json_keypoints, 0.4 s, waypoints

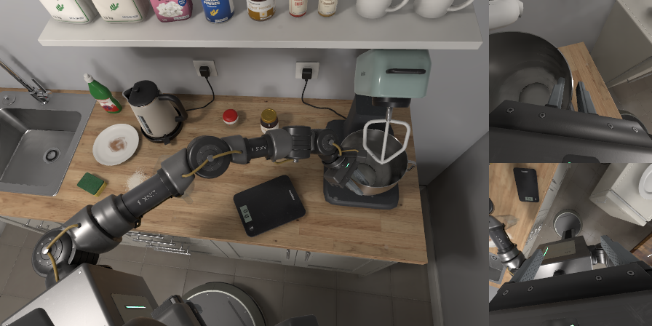R 294 -117 1589, 0 0 -100, 0 -100 0, 110. L 775 -1 1081, 25 -68 -69, -96 -27 -9, 24. Camera 378 -117 1956, 18 41 -89, 79 -60 -12
{"right": {"points": [294.3, -116.6, 1709.4, 294.3, -51.7, 1589.3, 294.5, -181.7, 1589.4]}, "left": {"points": [745.0, 80.4, 1163.9, 754.3, -6.6, 1079.0, 796.3, 5.3, 1082.7]}}

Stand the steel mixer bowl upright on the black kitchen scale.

{"right": {"points": [294.0, -116.9, 1709.5, 294.0, -51.9, 1589.5, 294.1, -181.9, 1589.5]}, "left": {"points": [744.6, 80.7, 1163.8, 765.5, -3.1, 1080.0, 784.6, 2.4, 1081.6]}}
